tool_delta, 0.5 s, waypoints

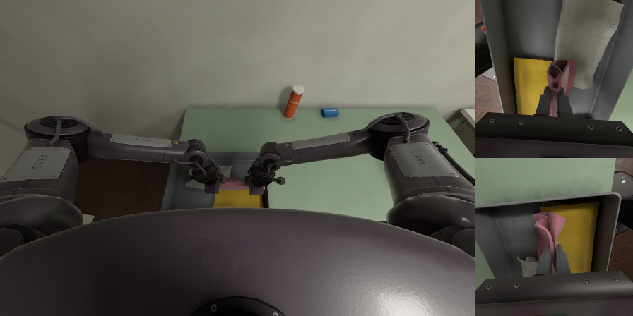R 67 700 227, -8 99 13, -2 13 -99, 7. L -90 688 230, 8 99 12, 1 -13 99, 10. Base. Head 0 62. Camera 841, 0 88 47, 100 0 0

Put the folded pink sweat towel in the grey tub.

R501525513501501500498 L501474514498501500497 B500500500
